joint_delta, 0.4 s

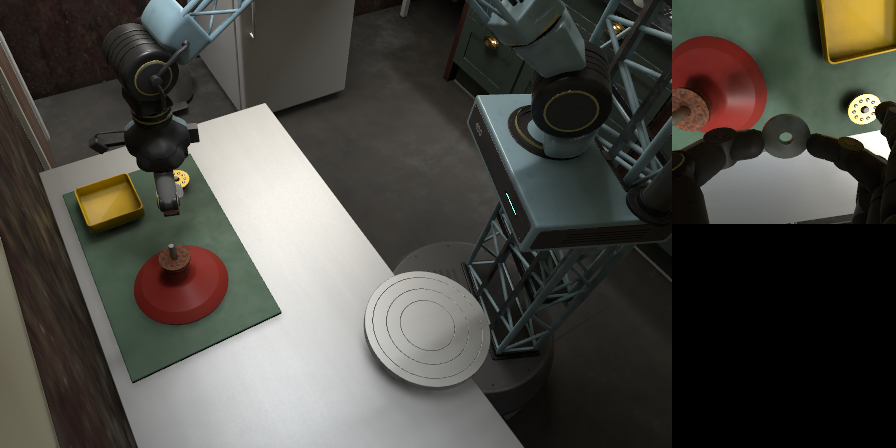R joints 23 46 42 89 145 -58 -68, 801 60 141, 1 1 -100, 12 -99 0, 38, tips 0 -30 158, 30 96 176, 0 31 161, -30 102 174. Torso joints 527. Camera 649 718 892, -15 -59 -79, -99 14 8

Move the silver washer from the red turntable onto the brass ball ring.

R556520486500484519477485t500504498i500500500m500494497r500506496
